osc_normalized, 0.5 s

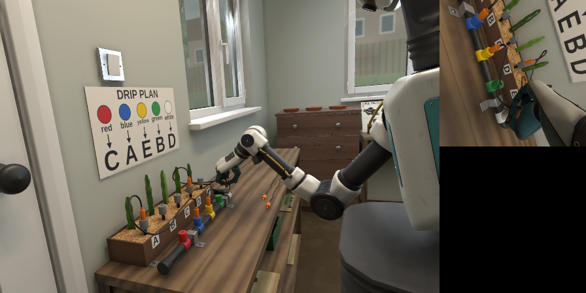R 616 -307 82, 22 -32 -92, 82 58 0, 0, tips 19 39 105, 19 50 106, 7 44 67, -9 40 59, -21 39 54. Base. Camera 165 540 409, 48 -86 -18, -88 -47 -8

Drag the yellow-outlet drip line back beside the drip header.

[-0.074, 0.029, 0.105, 0.000, 0.000, 0.000, 1.00, 0.000, 0.000, 0.000, 0.000, 0.000, 0.000, 0.001, 0.007, -0.018, -0.006, 0.005, -0.013, -0.004, 0.012, -0.014, 0.000, 0.000, 0.000]
